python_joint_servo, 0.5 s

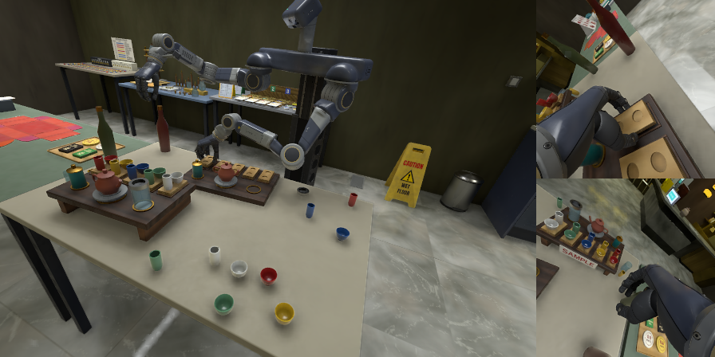R joints 76 90 -64 80 91 -79 -8, 513 -435 312, 0 0 -100, 98 20 0, 19, tips 15 30 124, 24 65 126, 7 65 125, -10 40 66, -21 39 60. L joints -18 45 -57 78 29 -64 8, 383 -237 54, 6 -3 -100, -39 92 -5, 45, tips 15 -15 124, 24 -75 125, 6 -75 125, -10 -43 56, -22 -42 51. Torso joints 574. Base. Camera 1042 604 560, -70 -51 -49, -62 78 9
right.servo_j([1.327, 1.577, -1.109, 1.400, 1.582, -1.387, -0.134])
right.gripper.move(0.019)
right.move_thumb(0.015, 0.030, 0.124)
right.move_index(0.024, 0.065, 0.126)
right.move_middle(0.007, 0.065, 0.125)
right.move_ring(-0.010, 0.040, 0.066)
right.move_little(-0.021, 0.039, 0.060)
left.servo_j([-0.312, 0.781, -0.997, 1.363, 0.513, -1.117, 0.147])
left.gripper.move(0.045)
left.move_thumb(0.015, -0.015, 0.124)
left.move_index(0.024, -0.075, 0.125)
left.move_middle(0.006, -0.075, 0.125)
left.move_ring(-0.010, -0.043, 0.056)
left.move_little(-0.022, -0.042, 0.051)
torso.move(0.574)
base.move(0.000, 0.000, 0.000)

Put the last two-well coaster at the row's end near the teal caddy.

right.gripper.move(0.020)
right.move_thumb(0.015, 0.031, 0.124)
right.move_index(0.024, 0.064, 0.126)
right.move_ring(-0.010, 0.040, 0.065)
right.move_little(-0.021, 0.039, 0.059)
left.servo_j([-0.310, 0.762, -1.001, 1.363, 0.495, -1.108, 0.156])
left.gripper.move(0.030)
left.move_thumb(0.016, -0.030, 0.122)
left.move_index(0.024, -0.069, 0.124)
left.move_middle(0.007, -0.067, 0.123)
